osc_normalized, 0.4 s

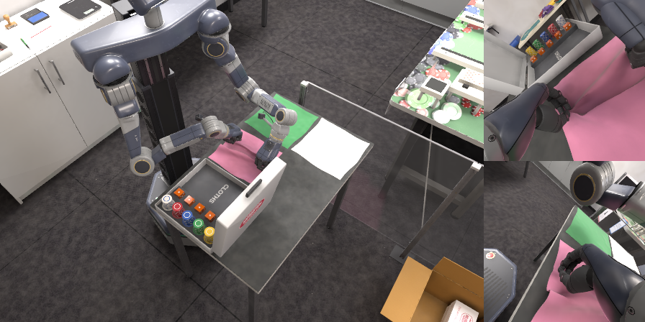R 244 135 14, 0 0 -100, -18 98 0, 0, tips 16 49 119, 23 57 124, 6 53 122, -10 40 62, -21 40 55. L 433 167 14, 0 0 -100, -18 98 0, 0, tips 17 -47 120, 23 -60 124, 6 -58 123, -10 -42 56, -22 -41 52. Base. Camera 1118 -474 1284, -48 37 -80, 63 78 -2

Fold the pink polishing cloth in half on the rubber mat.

[0.000, 0.000, 0.000, 0.000, 0.000, 0.000, 1.00, -0.020, -0.126, 0.084, 0.021, 0.043, 0.038, 0.005, 0.034, 0.044, 0.000, 0.000, 0.033, 0.001, 0.001, 0.027, 0.000, 0.000, 0.000, 0.000, 0.000, 0.000, 1.00, -0.002, -0.016, 0.001, 0.004, 0.009, 0.001, 0.001, 0.012, 0.001, 0.000, 0.000, 0.000, -0.002, -0.006, -0.007, 0.000, 0.000, 0.000]
